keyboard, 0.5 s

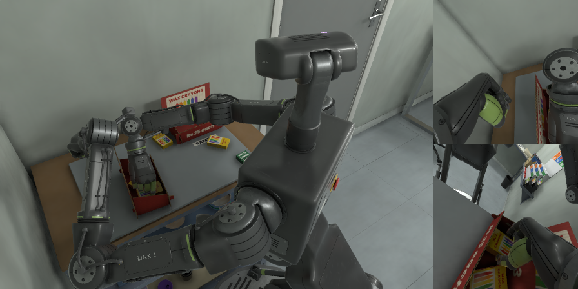R -226 854 717, -8 100 -4, 42 0 -91, 28, tips 15 17 125, 15 76 125, 6 45 63, -10 43 56, -22 41 51. L -351 675 696, -4 98 18, 81 14 -57, 0, tips 21 -44 80, 17 -47 124, 6 -44 74, -10 -40 66, -22 -38 60. Base. Camera 902, 0 67 74, 100 0 0

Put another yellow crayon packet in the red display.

R> f2 z10 thumb 0 -9 0 index 0 10 0 middle 0 1 6 ring 0 -1 4 little 0 -1 3
